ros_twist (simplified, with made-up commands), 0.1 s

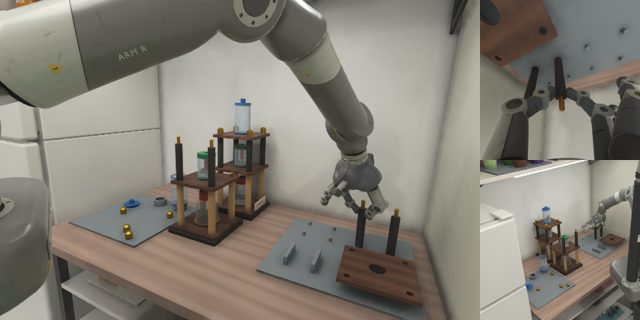R 871 -43 128, 46 5 -89, 2 100 7, 15, tips 0 -19 175, 30 108 169, 0 19 177, -30 109 169. Base. Camera 187 -419 417, 56 80 -21, 82 -57 2

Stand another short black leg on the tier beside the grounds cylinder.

twist: {linear: {x: -0.076, y: 0.047, z: 0.096}, angular: {x: 0.00, y: 0.00, z: 0.09}}
gripper: {position: 0.000}
thumb: {thumb_x: 0.000, thumb_y: 0.000, thumb_z: 0.000}
index: {index_x: 0.000, index_y: -0.028, index_z: 0.015}
middle: {middle_x: 0.000, middle_y: 0.000, middle_z: 0.000}
ring: {ring_x: 0.000, ring_y: 0.000, ring_z: 0.000}
cmd_vel: {linear: {x: 0.000, y: 0.000}, angular: {z: 0.00}}
